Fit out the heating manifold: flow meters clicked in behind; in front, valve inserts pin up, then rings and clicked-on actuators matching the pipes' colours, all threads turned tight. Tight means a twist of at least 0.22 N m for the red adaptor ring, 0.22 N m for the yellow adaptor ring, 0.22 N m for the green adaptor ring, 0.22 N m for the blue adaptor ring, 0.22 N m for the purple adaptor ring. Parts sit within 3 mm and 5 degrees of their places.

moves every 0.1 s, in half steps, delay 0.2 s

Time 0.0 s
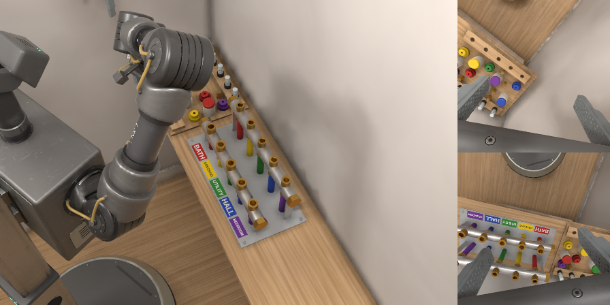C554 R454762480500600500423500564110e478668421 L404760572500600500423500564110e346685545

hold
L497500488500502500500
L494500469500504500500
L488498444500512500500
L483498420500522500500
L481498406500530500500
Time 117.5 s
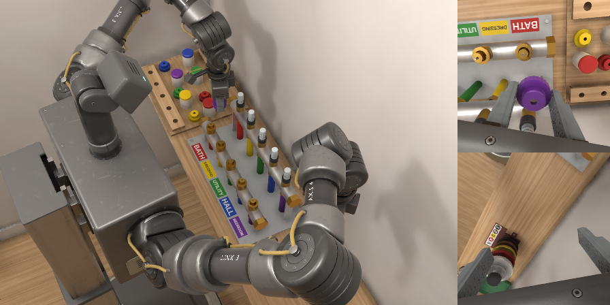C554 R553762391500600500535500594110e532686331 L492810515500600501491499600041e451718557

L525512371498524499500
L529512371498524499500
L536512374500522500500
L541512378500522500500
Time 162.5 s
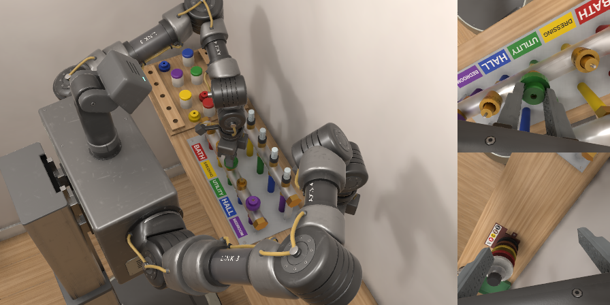C554 R553762390500600500535500594110e532686331 L501824477500600500529500596027e485730530

L500484500
L498490499
hold
hold
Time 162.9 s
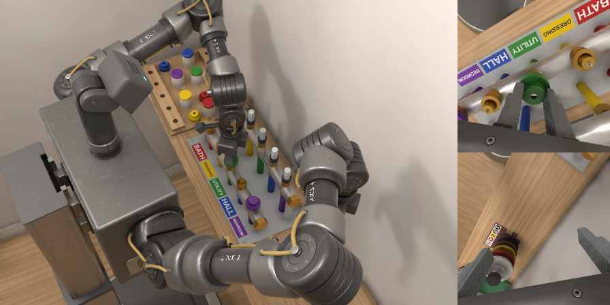C554 R553762390500600500535500594110e532686331 L501822477500600500529500596027e484729530

L500504500
L498506499
L498510499
L498512499
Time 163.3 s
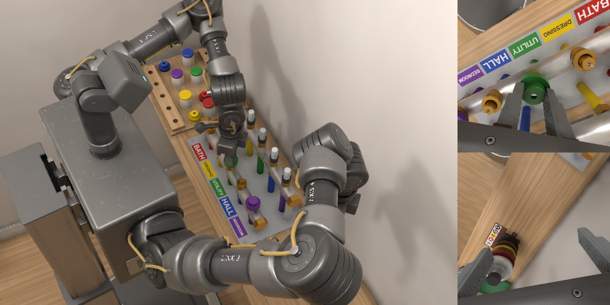C554 R553762390500600500535500594110e532686331 L500823477500600500529500596027e484729530

L500512500
L500514500
hold
hold
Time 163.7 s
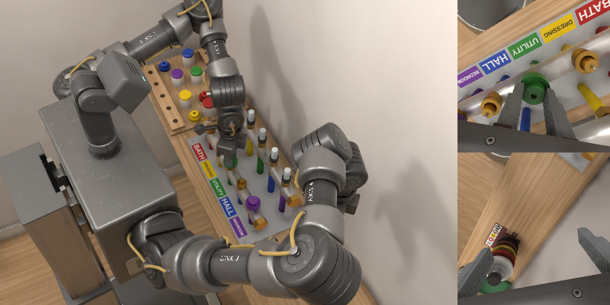C554 R553762390500600500535500594110e532686331 L500824477500600500529500596027e484730530

L502500501e499492497
L500490500
L500486500
hold
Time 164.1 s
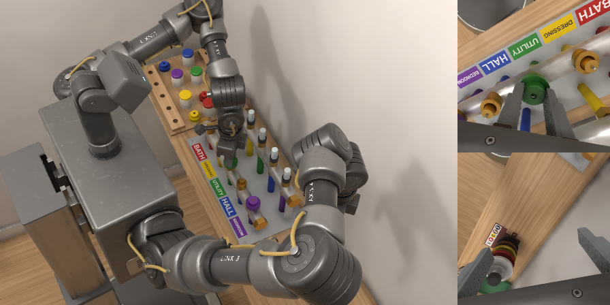C554 R553762390500600500535500594110e532686331 L500824477500600500529500596027e484730530

hold
hold
L502504501
L502506501
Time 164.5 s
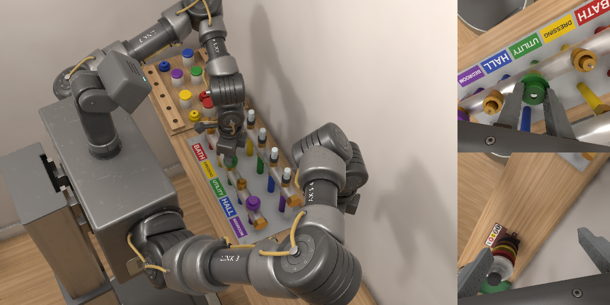C554 R553762390500600500535500594110e532686331 L500822477500600500529500596027e484728530

L500508500
L498510499
L500512500
L500512500
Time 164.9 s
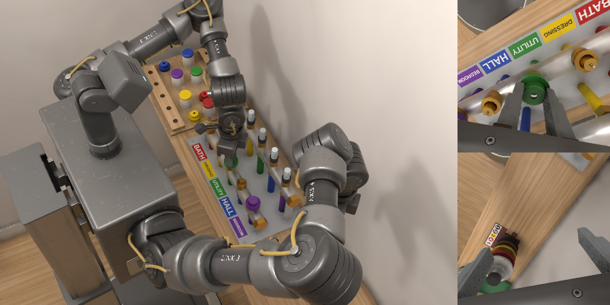C554 R553762390500600500535500594110e532686331 L500824477500600500529500596027e484729530

hold
hold
hold
hold
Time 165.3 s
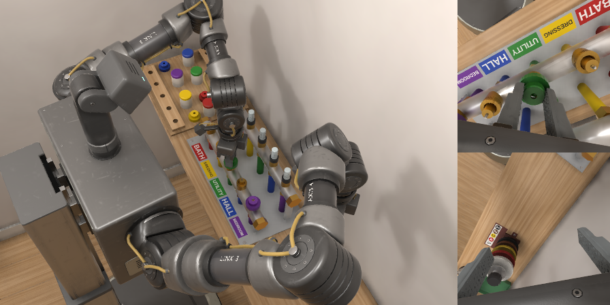C554 R553762390500600500535500594110e532686331 L500824477500600501529499596027e485730529

L499500502
L499488502
L500486500
L500492500
hold
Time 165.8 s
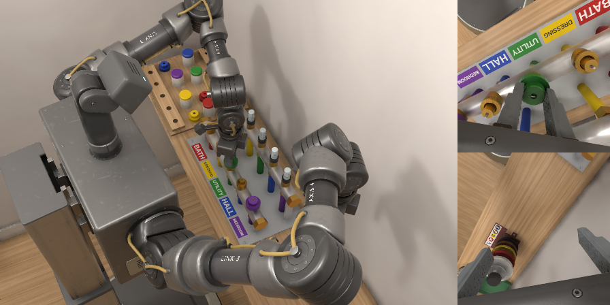C554 R553762390500600500535500594110e532686331 L500824477500600500529500596027e484729530

hold
L502502501
L502506501
L500508500
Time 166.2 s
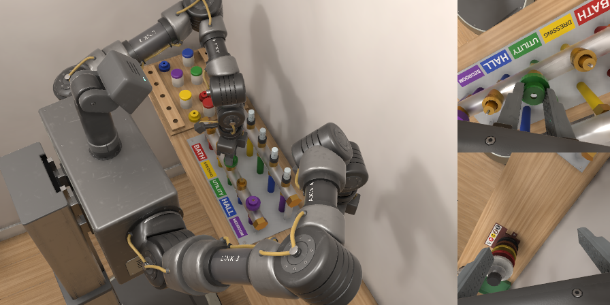C554 R553762390500600500535500594110e532686331 L500823477500600500529500596027e484728530

L500510500
L500512500
L499512502
hold
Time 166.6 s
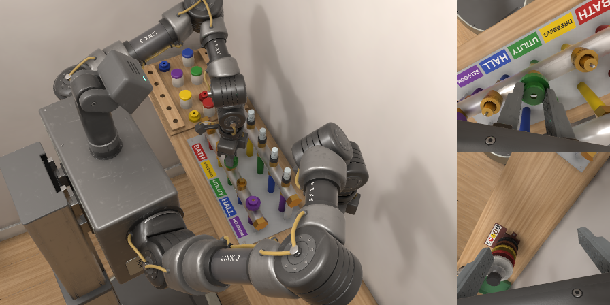C554 R553762390500600500535500594110e532686331 L501824477500600500529500596027e484730530

hold
hold
L499508502
L499506502
L499504502
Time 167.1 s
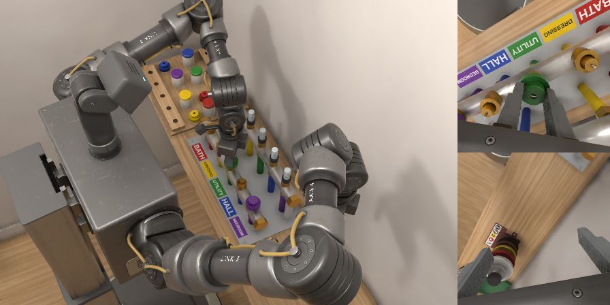C554 R553762390500600500535500594110e532686331 L501824477500600500529500596027e484730530

hold
hold
L497504503
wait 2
L498506504
L498508504
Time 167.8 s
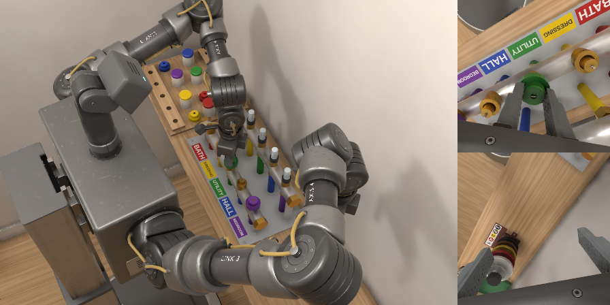C554 R553762390500600500535500594110e532686331 L500824477500600500529500596027e484730530

L499510502
hold
hold
L499506502
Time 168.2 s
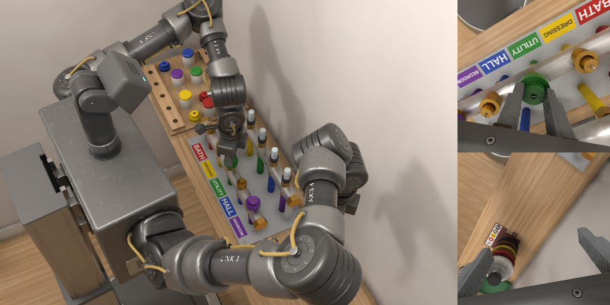C554 R553762390500600500535500594110e532686331 L500824477500600500529500596027e484730530

L499504502
L497502503
hold
L497502501
L497502501
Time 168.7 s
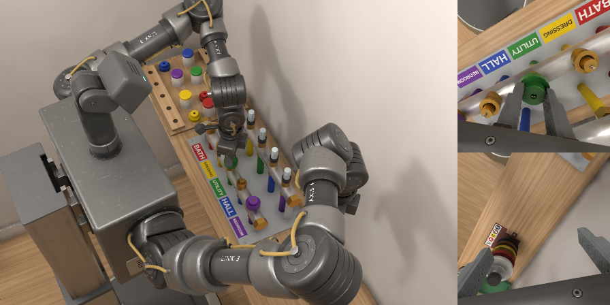C554 R553762390500600500535500594110e532686331 L500824477500600500529500596027e484730530

L497504501
hold
hold
hold
L500502500
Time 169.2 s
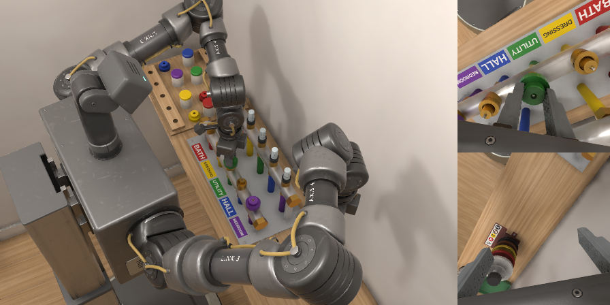C554 R553762390500600500535500594110e532686331 L500825477500600500529500596027e484730531

hold
L503502499
L503504499
hold
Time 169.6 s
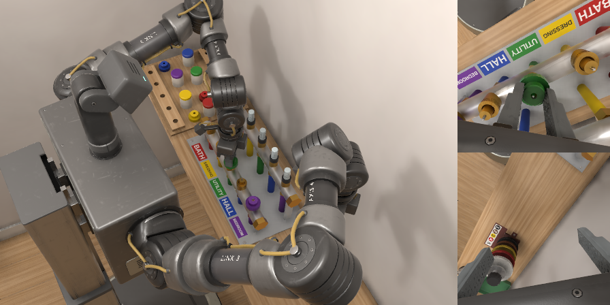C554 R553762390500600500535500594110e532686331 L500825477500600500529500596027e484731530

hold
L500504500501546498500
L500504500501594498500e500492500
L502506501501616498500
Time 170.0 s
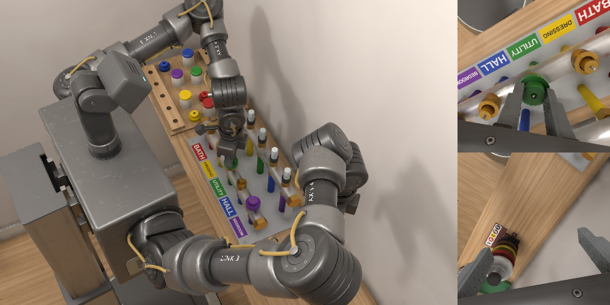C554 R553762390500600500535500594110e532686331 L500825477499600500529500596027e484731530

L502506501500618500500
L502504501500618500500e500490496
L499504502500620500500
L499504502500620500500
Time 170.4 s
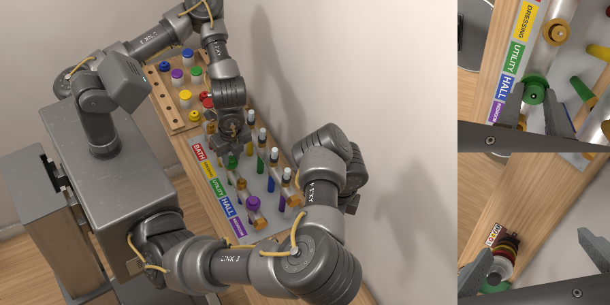C554 R553762390500600500535500594110e532686331 L500825477500600501591500542027e485729529

L501504503500620500500
L501504503500618500500e500490496
L501502503500618500500
L502502501500618500500
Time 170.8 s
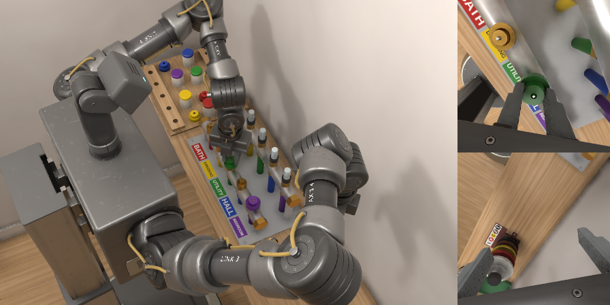C554 R553762390500600500535500594110e532686331 L500825477500600500591500458027e484728529

L502502501502620501500
L502502501502618501500e502490495
L502502501502618501500
L502502501503618499500e502488490
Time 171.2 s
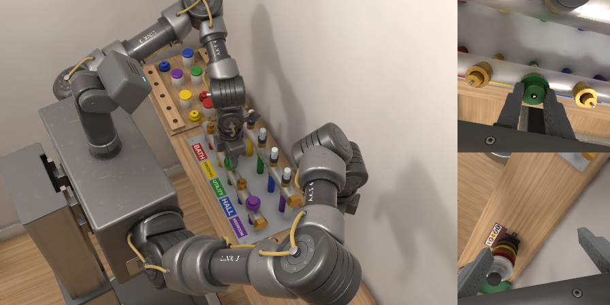C554 R553762390500600500535500594110e532686331 L500825477500600500528500404027e484726528

L502502501503620499500
L503502499503618499500
L503502499503618499500e503488488
L503502499501618498500
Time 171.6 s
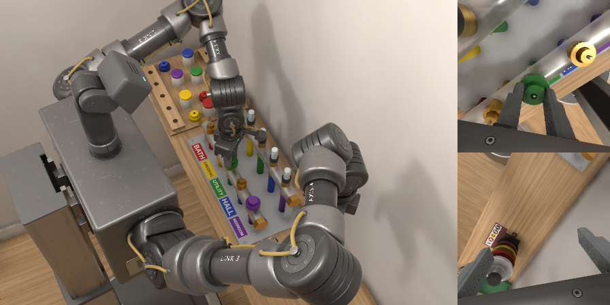C554 R553762390500600500535500594110e532686331 L500825477500600500446500416027e484724527

L503502499501618498500
L503502499501620498500e503488488
L501502498501620498500
L501502498501620498500
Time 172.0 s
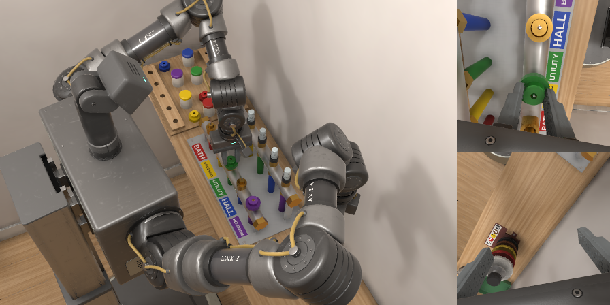C554 R553762390500600500535500594110e532686331 L500825477499600500401499484027e484722526

L501502498501618498500
L501502498501616498500e501490494
L501502498499610497500
L501502498498570499500
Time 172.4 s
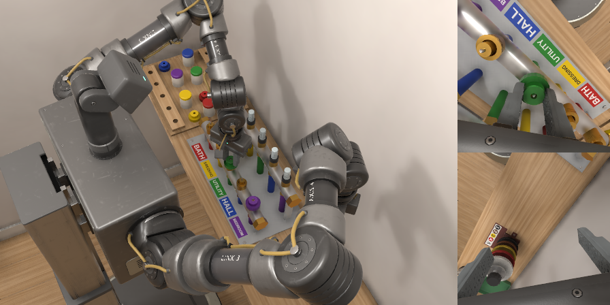C554 R553762390500600500535500594110e532686331 L500826477500600501424499565027e485720524

L499502497498528499500
hold
hold
L500500500500500500500
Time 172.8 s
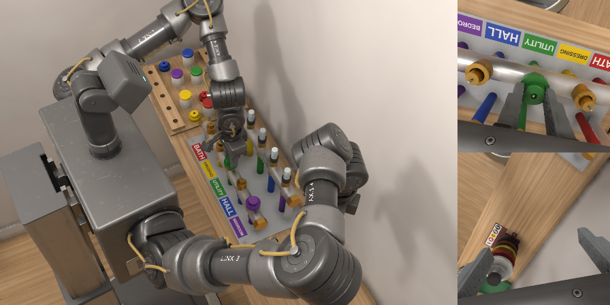C554 R553762390500600500535500594110e532686331 L500826477500600501457499590027e485719523

hold
hold
hold
L500500500500500500523
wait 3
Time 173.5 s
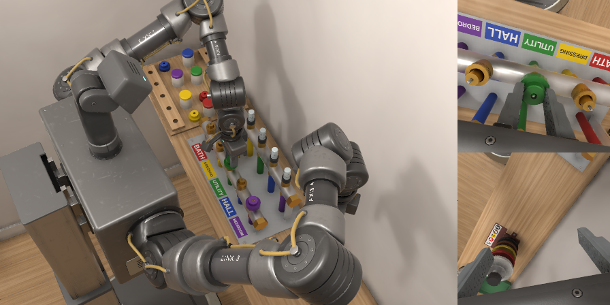C554 R553762390500600500535500594110e532686331 L500826477500600501458499591029e485719523

L500500500500496500500
L500500500498462499500
L499502497498420499500
L498504499500394500500
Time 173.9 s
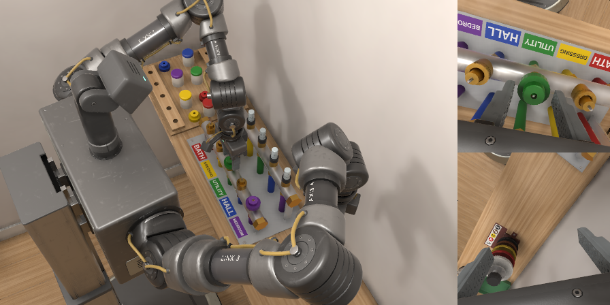C554 R553762390500600500535500594110e532686331 L500826477500600501454499589050e485719523

L500504500500390500500e502506501
L500502500500388500500
L500502500500386500500
L500502500500388500500
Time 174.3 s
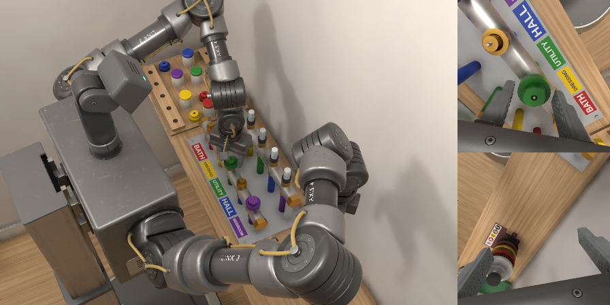C554 R553762390500600500535500594110e532686331 L501826477500600500406500534050e485721525

L500502500500388500500
L500502500500388500500e501506503
L500502500500388500500
L500502500501390498500
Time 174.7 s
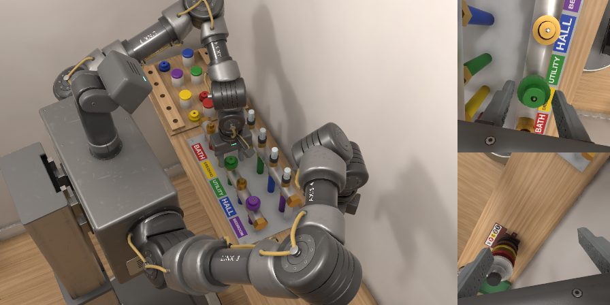C554 R553762390500600500535500594110e532686331 L500827477500600500407500464050e485723526

L500502500501388498500
L499502502498386499500e499512508
L499502502498386499500
L500502500500388500500
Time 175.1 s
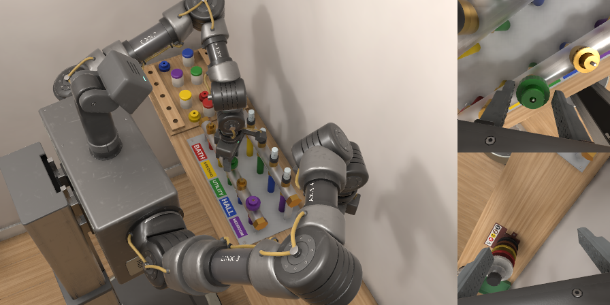C554 R553762390500600500535500594110e532686331 L501827477500600501471501404050e485726527

L498502499500388500500e502508501
L500502500500388500500
L500502500500388500500
L500504500500390500500e501510503
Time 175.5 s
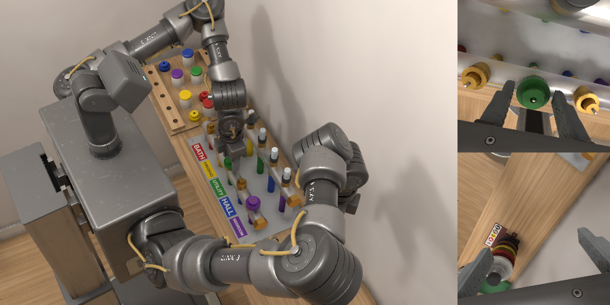C554 R553762390500600500535500594110e532686331 L500827477500600500550500414050e485728528

L500504500500388500500
L500502500500386500500
L500500500498392499481e499510508
L500502500498426499500
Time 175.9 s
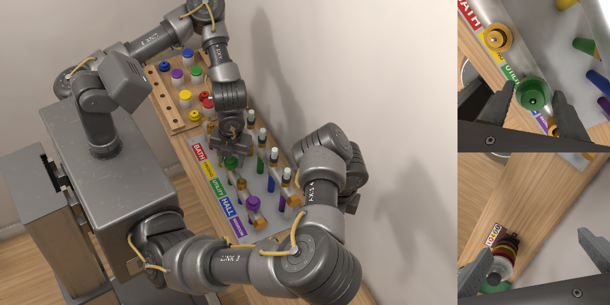C554 R553762390500600500535500594110e532686331 L501828477500600501597500477050e485730528

L499502502500468500500
hold
L502500501500502500500
L502500501500536500500
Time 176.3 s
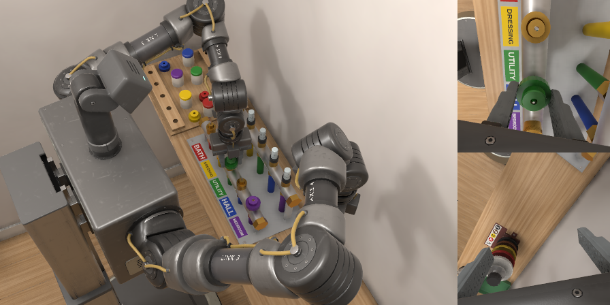C554 R553762390500600500535500594110e532686331 L500828477500600500598500521040e485732529

L500500500500580500500e501488494
L502500501500606500500
L502500501500614500500
L502500501501614498500
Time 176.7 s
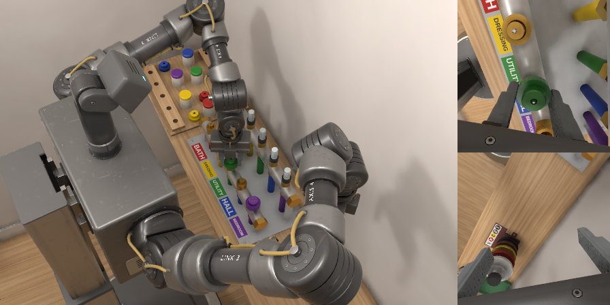C554 R553762390500600500535500594110e532686331 L500828477500600500599500485040e485731529

L502500501501614498500
L502500501501614498500e500486489
L502500501501614498500
L502500501501614498500
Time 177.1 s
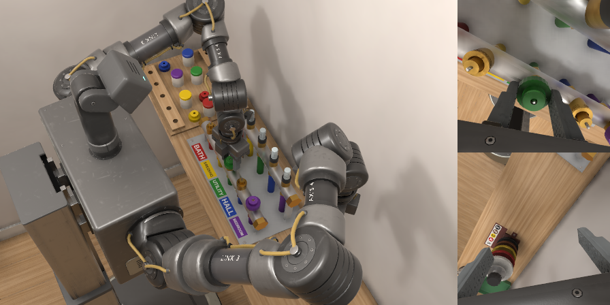C554 R553762390500600500535500594110e532686331 L500828477500600500564500423040e485730529

L502500501501612498500
L502500501501612498500e501488492
L502500501501612498500
L502500501503614499500
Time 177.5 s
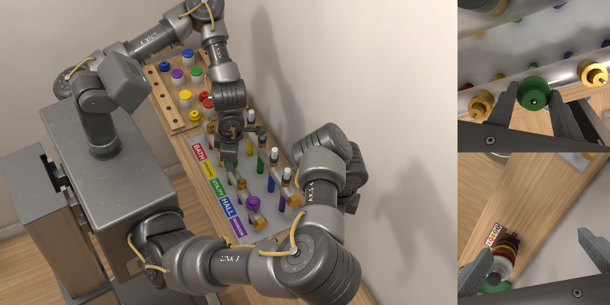C554 R553762390500600500535500594110e532686331 L500829477500600500478500402040e485728528

L502500501501612498500
L502500501501614498500e501486487
L503500499501614498500
L501500498501612498500
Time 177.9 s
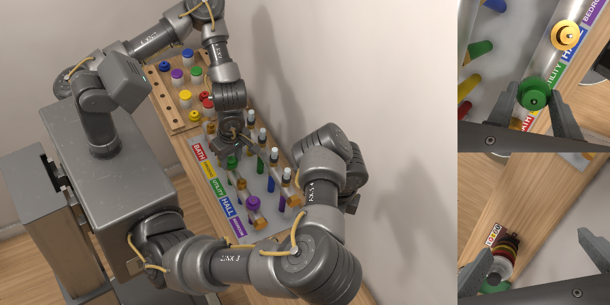C554 R553762390500600500535500594110e532686331 L500829477500600500414500449040e485726527

L501500498501614498500
L501500498501612498500
L501500498501612498500e501488494
L500500500501612498500
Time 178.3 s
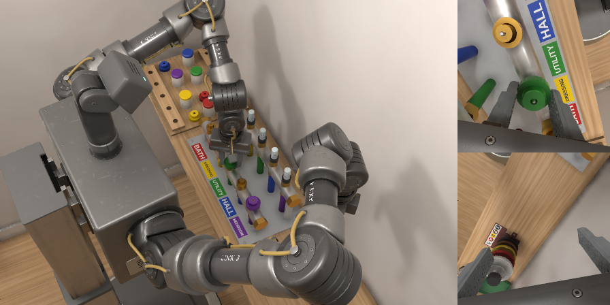C554 R553762390500600500535500594110e532686331 L500829477499600500404499529040e485723525

L500500500500612500500
L500500500500578500500
L500500500500534500500e500490496
hold
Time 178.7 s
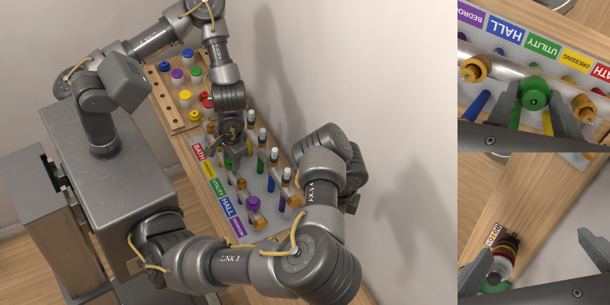C554 R553762390500600500535500594110e532686331 L500829477500600501445499584040e486722524

hold
L500500500500500500510
L500500500500500500509
hold
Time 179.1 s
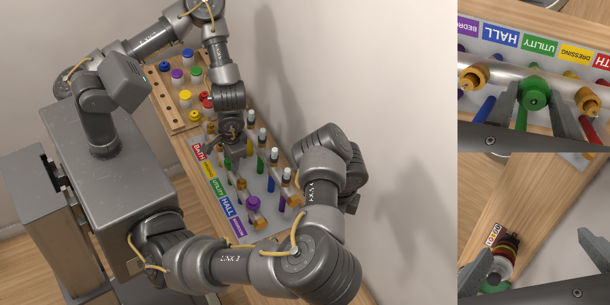C554 R553762390500600500535500594110e532686331 L500829477500600501459500591040e486721523

hold
L500500500500496500500
L500500500498462499500
L500500500498420499500
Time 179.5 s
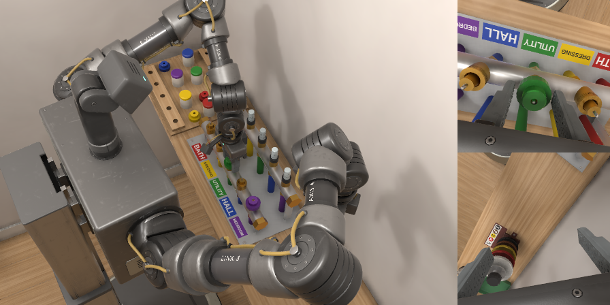C554 R553762390500600500535500594110e532686331 L500829477500600501458499591049e486721523

L500500500500394500500
L500500500500388500500
L500498500500388500500e499506506
L498500499498388499500
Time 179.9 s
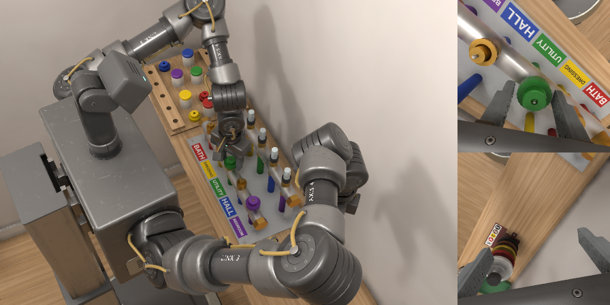C554 R553762390500600500535500594110e532686331 L501829477500600501415500553049e486722524

L498500499498388499500
L499500502500388500500e500506504
L499500502500388500500
L500500500500388500500
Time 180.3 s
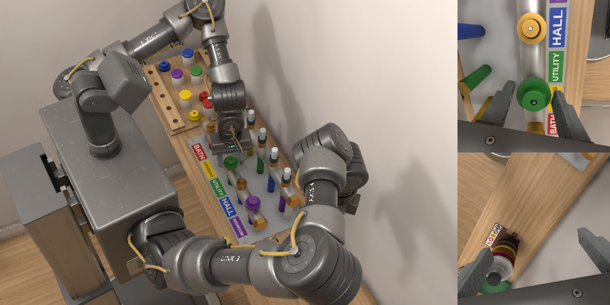C554 R553762390500600500535500594110e532686331 L500829477501600500401501485049e485725526

L500500500500386500500e500508504
L500500500500386500500
L500500500498388499500
L500500500498388499500e498508504
